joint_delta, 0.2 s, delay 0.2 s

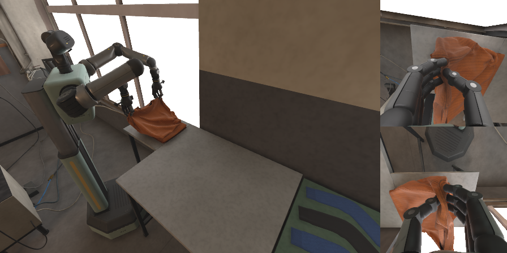R joints 108 -6 -104 115 -68 10 91, 323 84 212, 0 -1 -100, -49 87 -1, 3, tips 0 -11 144, 23 8 146, 0 10 146, -23 10 146. L joints 110 32 -122 88 -69 17 -97, 595 237 213, 1 0 -100, 49 -87 1, 0, tips 0 7 143, 23 -3 144, 0 -11 147, -23 -5 145. Torso joints 806. Base. Camera 294 -1173 924, 31 75 -59, 91 -41 -4

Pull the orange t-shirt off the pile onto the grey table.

R501500503500497502501497t500502499i500500500m500498499r500500500 L502500501501498501500499t500493497i500499501m500507497r500500500 T540
